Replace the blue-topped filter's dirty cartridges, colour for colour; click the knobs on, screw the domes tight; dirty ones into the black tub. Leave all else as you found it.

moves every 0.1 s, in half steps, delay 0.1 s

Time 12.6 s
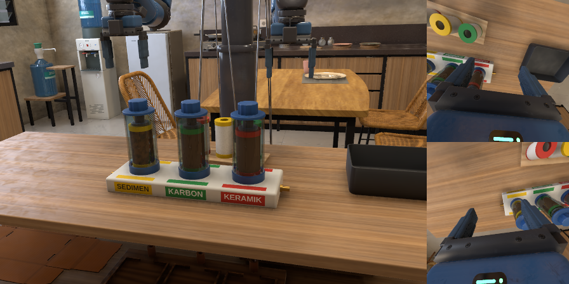C519 R441530508500600500596500472094e453496583 L549538489500600500596500472094e559505564

hold
B500499495
B501498483
B501496466
R496500501 L496498501 B502495451
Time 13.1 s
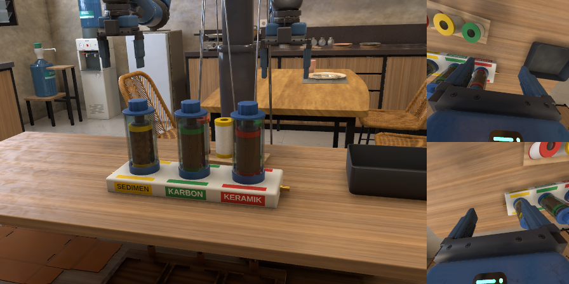C519 R436530510500600500595500469094e451496584 L543538488500600500595500469094e557505564

B502493441
B502492435
B502492434
B502493439
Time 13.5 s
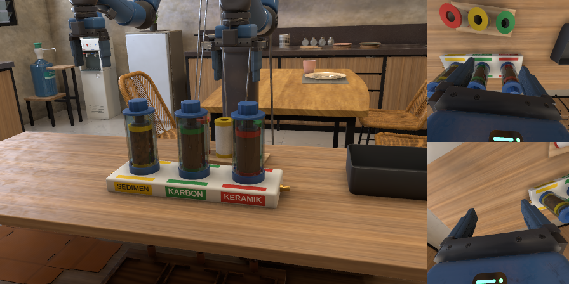C519 R409530528500600500588500452094e439496597 L510538487500600500588500452094e539505559

B501495447
B501496460
B500498475
B500499490
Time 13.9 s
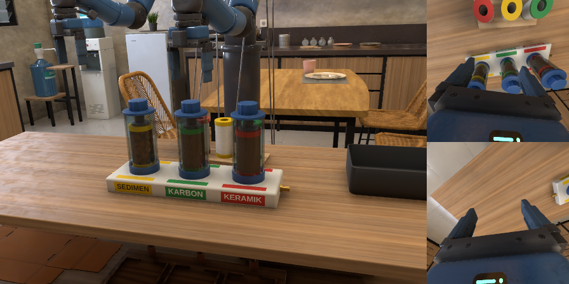C519 R390530546501600500580499440094e429496611 L484538491500600500580500440094e522504557

B498502490
B496504478
B492507462
B489509450
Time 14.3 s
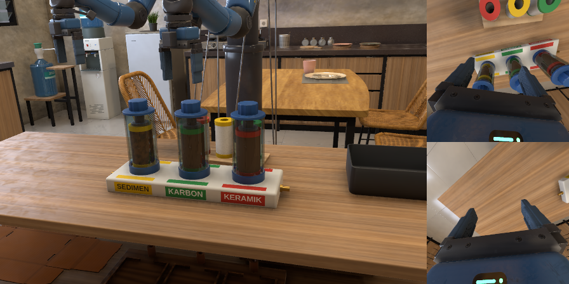C519 R387530553500600500576500435094e429496616 L478538492500600500576500435094e519505557

B487510441
B487511434
B486513430
B485514428
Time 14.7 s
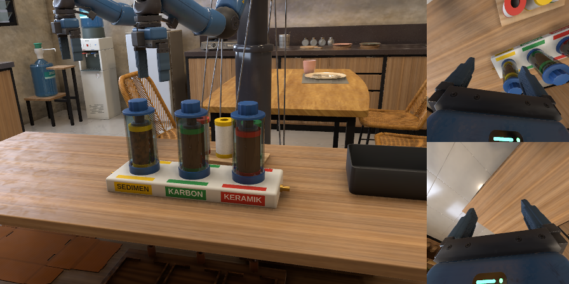C519 R379530581500600500563500422094e431496632 L456538504500600500563500422094e510505558

B486513431
B487512436
B489510444
B491508454
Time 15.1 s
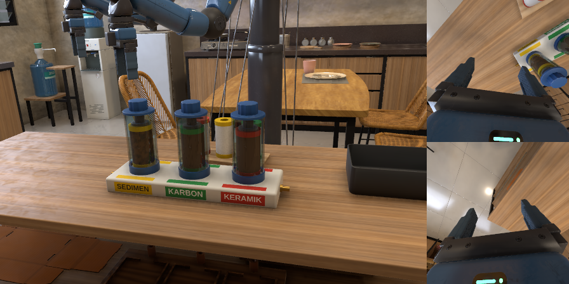C519 R376530610500600500545500411094e438496651 L437538519500600500546500411094e499504562

B494505467
B496503481
hold
hold
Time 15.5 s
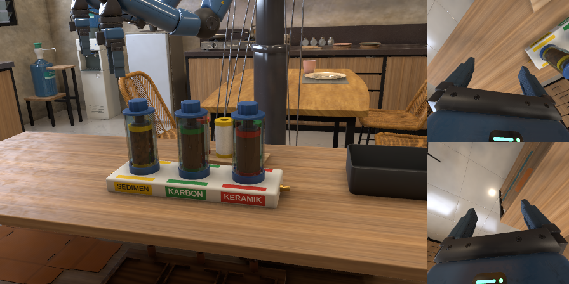C519 R377530624500600500538500407094e443496660 L429538528500600500538500407094e494504565

hold
hold
hold
L508498482
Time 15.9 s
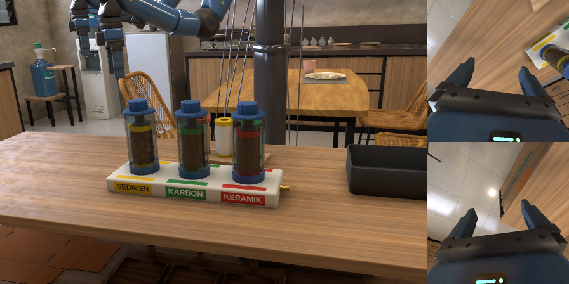C519 R377530623500600500538500407094e443496660 L429538527500600500538500407094e494505565

L517498457
L529500434498502500500
L536500419
L540498411498502500500
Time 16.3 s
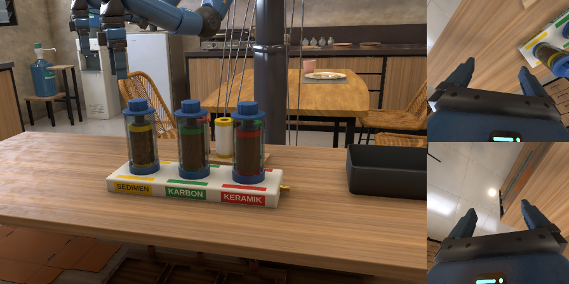C519 R377530623500600500538500407094e443496660 L433538517500600499537499407094e495504562

L539496408498502500500
L539496408498502498500
L542496409500502498500
L542496409500502498500
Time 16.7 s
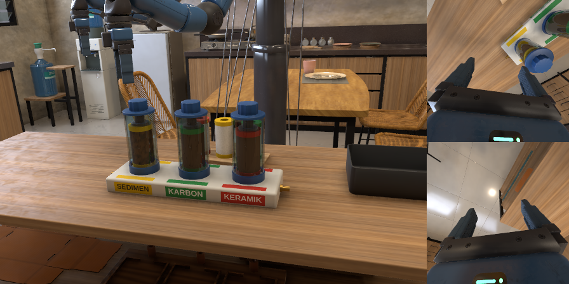C519 R377530623500600500538500407094e443496660 L442537496500600499536499407094e497501552

L542498409498502498500
L539506416498502500500
L534516429500502502500
L524524452502502502500
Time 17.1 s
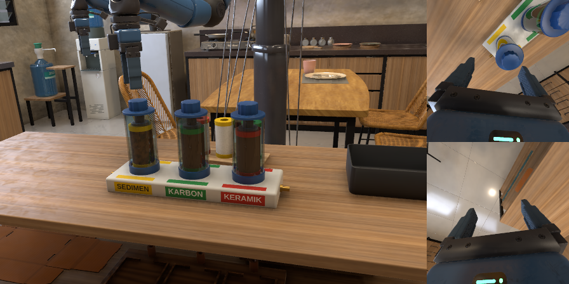C519 R377530623500600500538500407094e443496660 L451538477500600499534499406094e498495541

L512524473
L506516489
hold
hold
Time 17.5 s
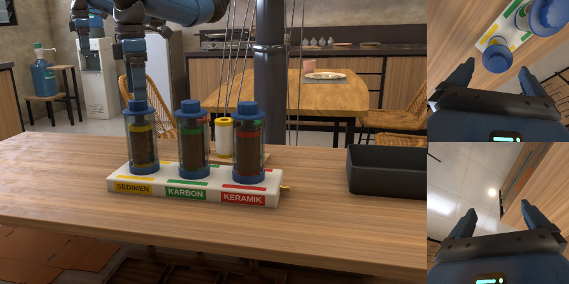C519 R377530623500600500538500407094e443496660 L454543471500600500533500406094e499492537

hold
L498524502
L498554500
L500578500
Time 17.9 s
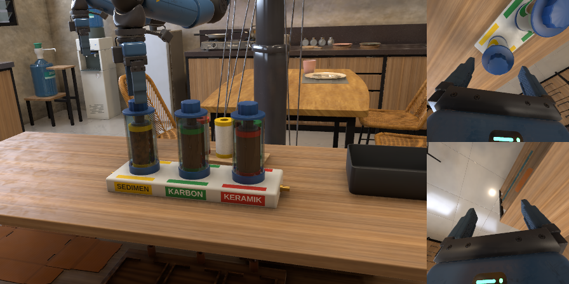C519 R377530623500600500538500407094e443496660 L453547472500600500533500406094e499492537

L500584500
L500570500
L500546500
L500522502
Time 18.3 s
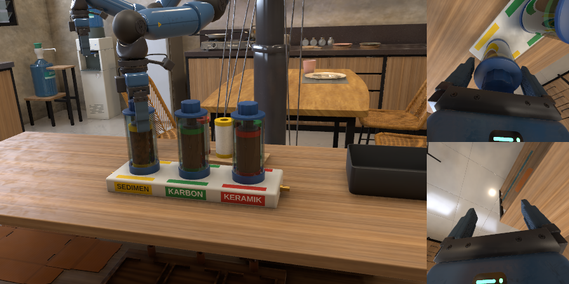C519 R377530623500600500538500407094e443496660 L453563472500600500533500406094e499491536

L500506502
hold
hold
L500498500500500500460
L500500500500500500460
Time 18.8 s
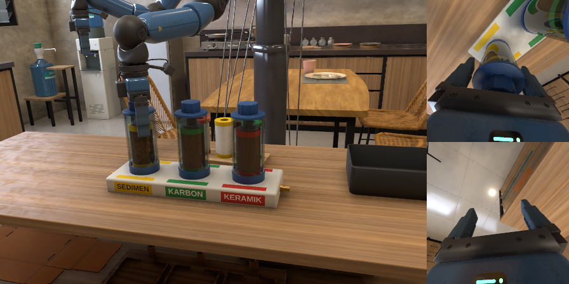C519 R377530623500600500538500407094e443496660 L453565472500600500533500406094e498491536

L500500500500500500460
hold
L502498500500500500460
L500498502500500500490
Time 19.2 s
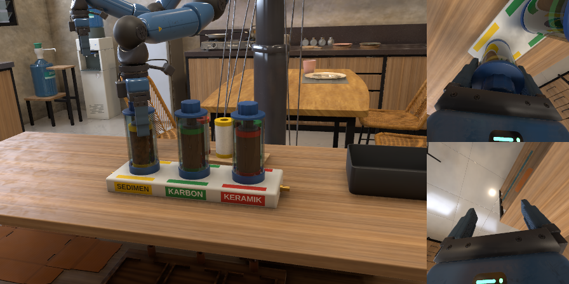C519 R377530623500600500538500407094e443496660 L453565472500600500533500406079e498491536

L500498502500478500490
L500498502500436500490
L500498502500404500500
L500498502500394500500
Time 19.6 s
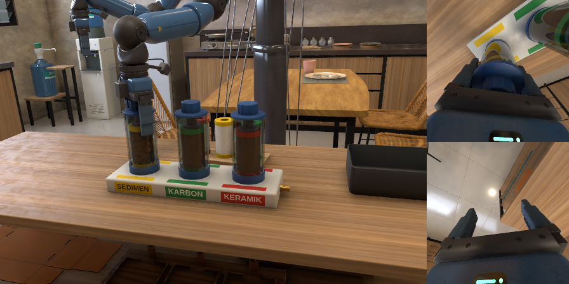C519 R377530623500600500538500407094e443496660 L453565472500600500561500421079e498491536

L500498502500396500500
L500498502500396500500
L500498502500396500500
L500498502500396500500
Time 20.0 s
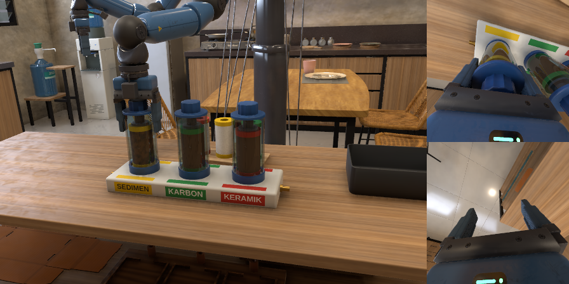C519 R377530623500600500538500407094e443496660 L453565471500600500599500489079e498490536

L500498502500396500500
L498498502500396500500
L498498502500396500500
L498498502500396500500
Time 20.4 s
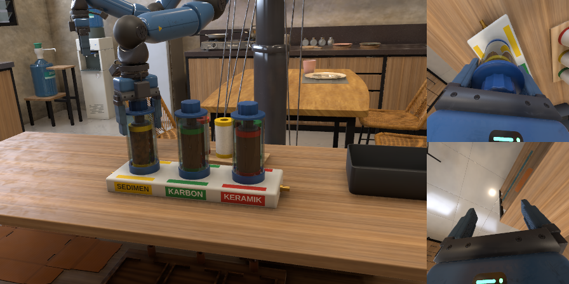C519 R377530623500600500538500407094e443496660 L453565472500600500578500563079e498490536

L498498502500396500500
L498498502500398500500
L498498500500398500500
L498498500500396500500
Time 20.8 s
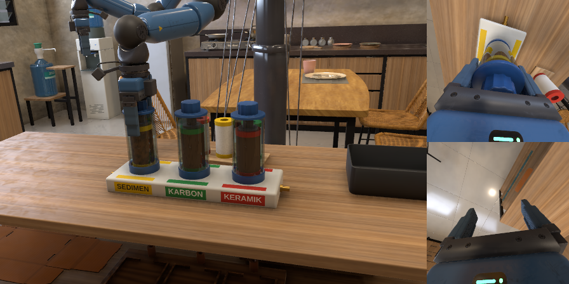C519 R377530623500600500538500407094e443496660 L453564472500600500511500599079e498490536

L498498500500396500500
L498498500500396500500
L498498500500420500500
L498498500500462500500
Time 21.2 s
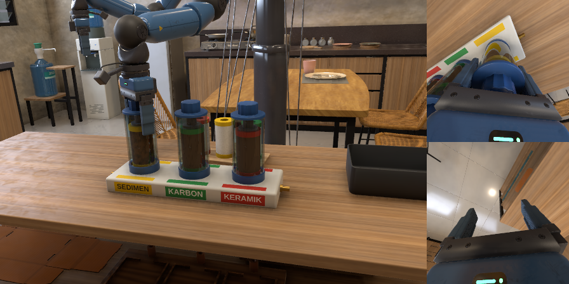C519 R377530623500600500538500407094e443496660 L453564472500600500439500579079e499491536

hold
hold
L498498500500500500511
hold
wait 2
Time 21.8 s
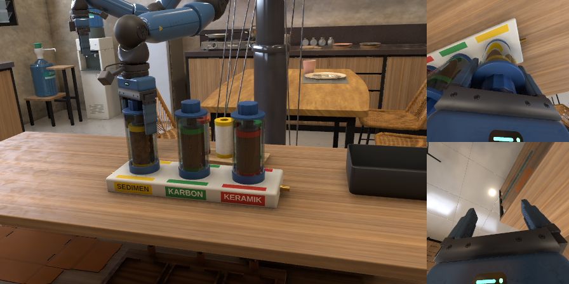C519 R377530623500600500538500407094e443496660 L453564472500600500431500573079e499491536

hold
hold
L502500500500508500500
L502500500500544500500
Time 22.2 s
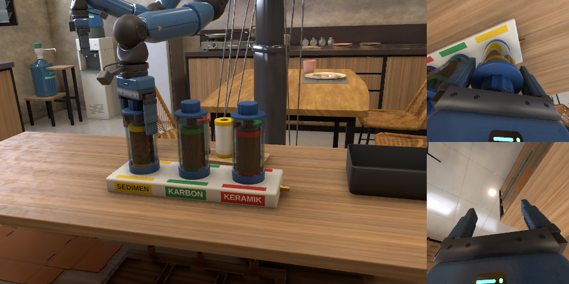C519 R377530623500600500538500407094e443496660 L453564472500600500432500573090e498491536

L500498500500584500500
L500498500500602500500
L500500500500604500500
L500500500500606500500
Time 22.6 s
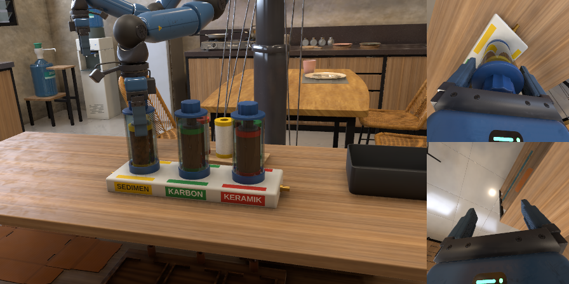C519 R377530623500600500538500407094e443496660 L453564472500600500488500599090e498490536

L500498500500604500500
L500498502500604500500
L502498502500604500500
L502500500500606500500
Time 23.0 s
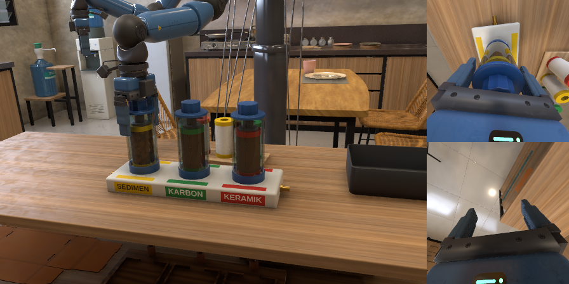C519 R377530623500600500538500407094e443496660 L453564472500600500562500578090e498490536

L500500500500606500500
L500500500500604500500
L500500500500604500500
L500500500500604500500
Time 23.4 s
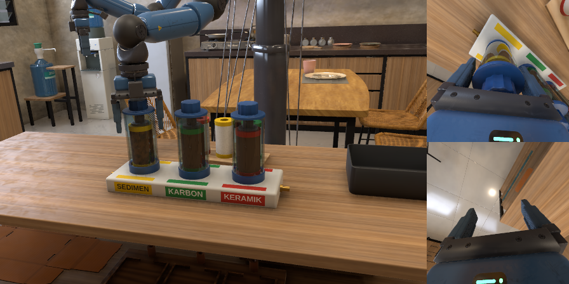C519 R377530623500600500538500407094e443496660 L453564472500600500600500510090e498491536

L500498500500606500500
L502498502500606500500
L502500502500604500500
L500500500500604500500
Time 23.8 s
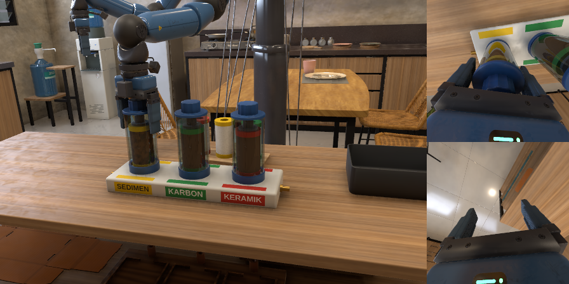C519 R377530623500600500538500407094e443496660 L453564472500600500576500435090e499491536

L500500500500604500500
L500500500500604500500
L500498500500606500500
L500498500500606500500
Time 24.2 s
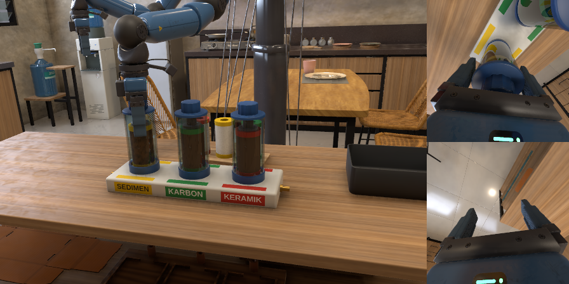C519 R377530623500600500538500407094e443496660 L453564472500600500507500400090e499491536

L500498502500604500500
L500500502500604500500
L500500500500606500500
L500500500500606500500
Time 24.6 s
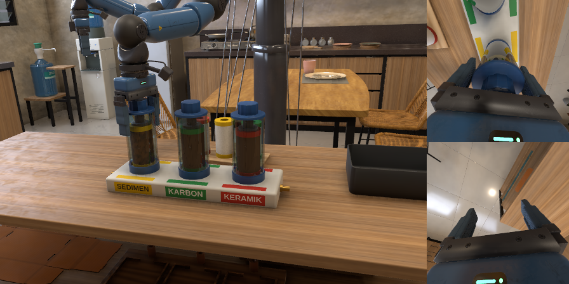C519 R377530623500600500538500407094e443496660 L453564472500600500433500426090e499491536

L500498500500596500500
L500498500500560500500
hold
hold
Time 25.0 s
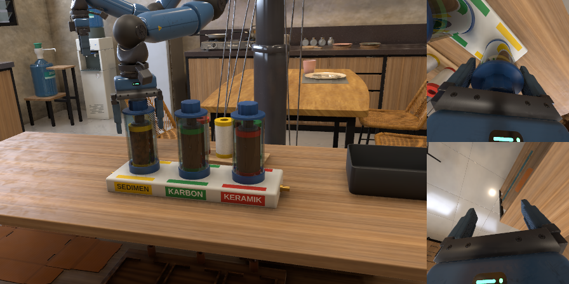C519 R377530623500600500538500407094e443496660 L453564472500600501404500473090e498490536

L502500500498500500500
hold
hold
L500498502500500500460
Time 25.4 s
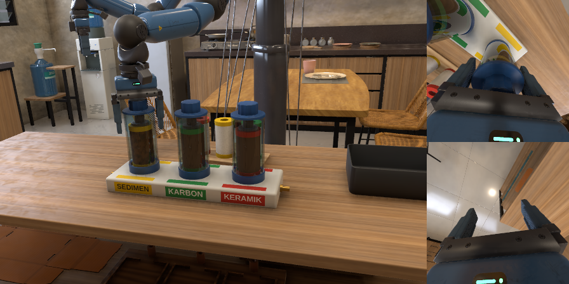C519 R377530623500600500538500407094e443496660 L453564472500600500404500474090e499491536

L500498502500500500460
L500500500500500500460
hold
hold
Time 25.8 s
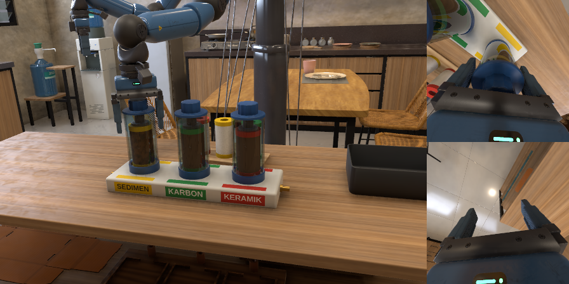C519 R377530623500600500538500407094e443496660 L453564472500600500404500474086e499491536

L500500500500500500460
L500500500500492500490
L500498500500454500490
L500498500500416500490
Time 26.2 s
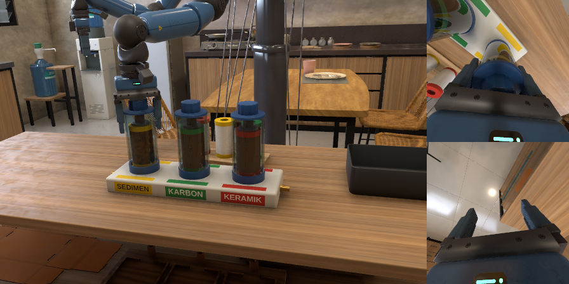C519 R377530623500600500538500407094e443496660 L453564472500600500406500467079e498491536

L500498500500400500500
L500498500500396500500
L500498500500394500500
L500498500500394500500
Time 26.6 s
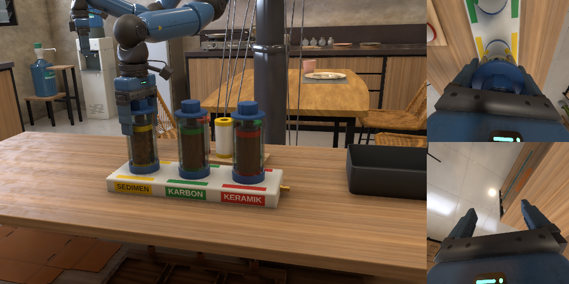C519 R377530623500600500538500407094e443496660 L453564472500600500454500411079e498491536

L500498500500396500500
L500498502500396500500
L500498502500394500500
L500498502500394500500
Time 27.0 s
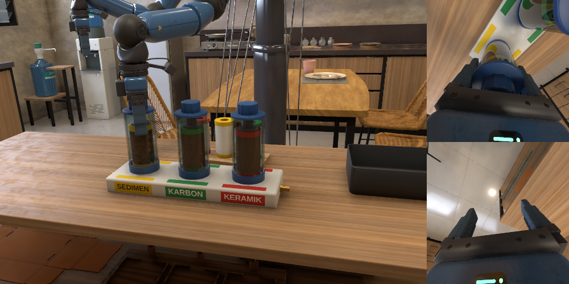C519 R377530623500600500538500407094e443496660 L453564472500600500532500405079e498491536

L500498502500396500500
L500498500500396500500
L500498500500396500500
L500498500500394500500
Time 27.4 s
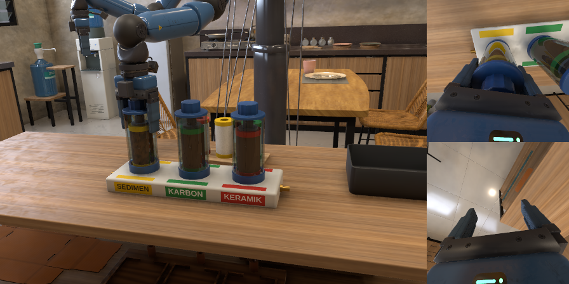C519 R377530623500600500538500407094e443496660 L453564472500600500590500457079e498490536

L498498500500394500500
L498498500500394500500
L498498500500396500500
L500498500500396500500
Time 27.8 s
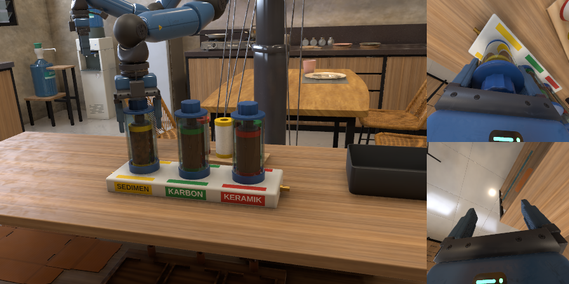C519 R377530623500600500538500407094e443496660 L453564472500600500594500535079e498490536

L500498500500394500500
L500498500500394500500
L498498500500394500500
L498498500500394500500
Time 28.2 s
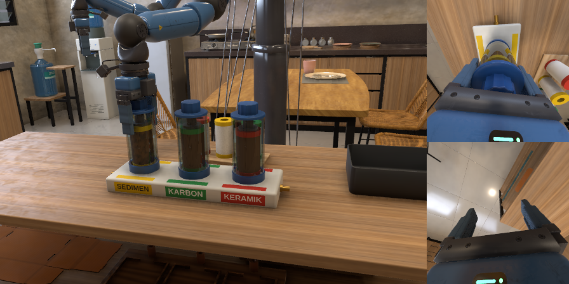C519 R377530623500600500538500407094e443496660 L453564472500600500540500592079e499491536

L498498500500396500500
L500498500500396500500
L500498500500396500500
L500498500500402500500
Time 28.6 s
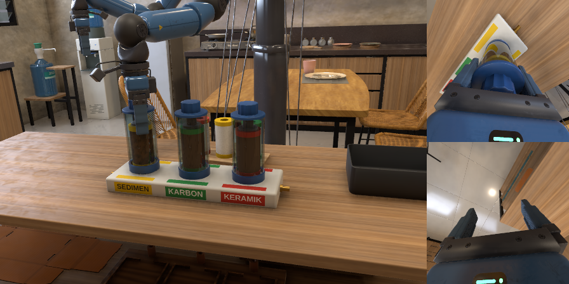C519 R377530623500600500538500407094e443496660 L453564472500600500463500593079e499491536

L500498500500438500500
hold
hold
hold
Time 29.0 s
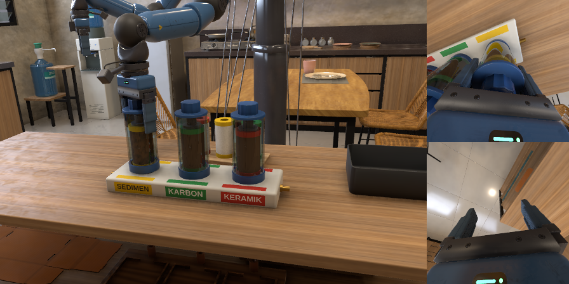C519 R377530623500600500538500407094e443496660 L453564472500600500431500573079e499491536

L498500500500500500511
hold
hold
hold
L500500500
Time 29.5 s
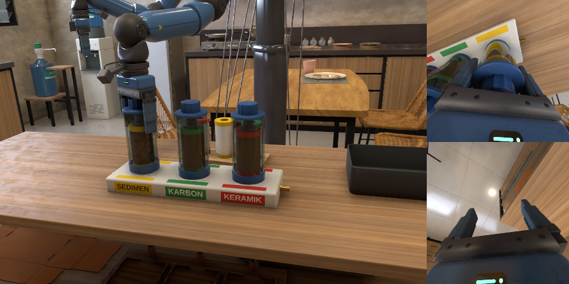C519 R377530623500600500538500407094e443496660 L453564472500600500431500573089e499491536

hold
L502498502500524500500
L502498502500566500500
L502500500500596500500
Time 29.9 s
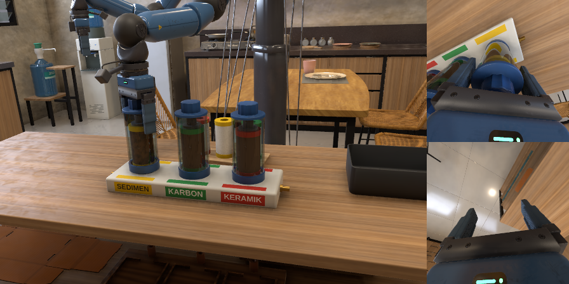C519 R377530623500600500538500407094e443496660 L453564472500600500442500582090e499491536

L500500500500604500500
L500498500500604500500
L500500500500604500500
L500500500500604500500
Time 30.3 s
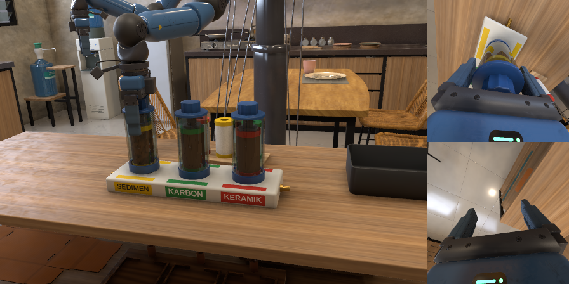C519 R377530623500600500538500407094e443496660 L453564472500600500517500599090e499491536

L500498502500606500500
L500498502500606500500
L500500500500606500500
L500500500500604500500
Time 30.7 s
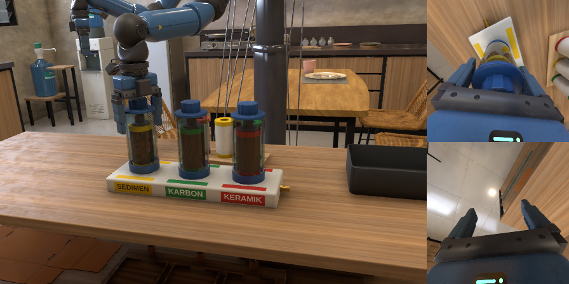C519 R377530623500600500538500407094e443496660 L453564472500600500583500556090e499491536

L500500500500604500500
L500500500500604500500
L502498500500606500500
L502498502500604500500
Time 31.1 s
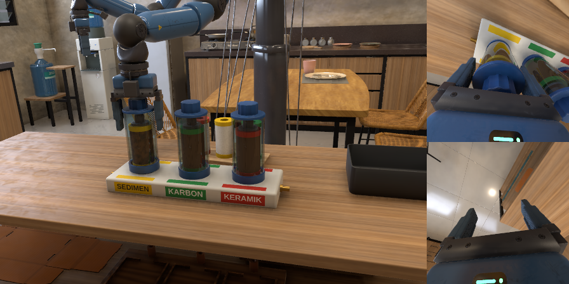C519 R377530623500600500538500407094e443496660 L453564472500600500598500480090e498491536

L500500502500604500500
L500500500500606500500
L500498500500606500500
L500498500500604500500
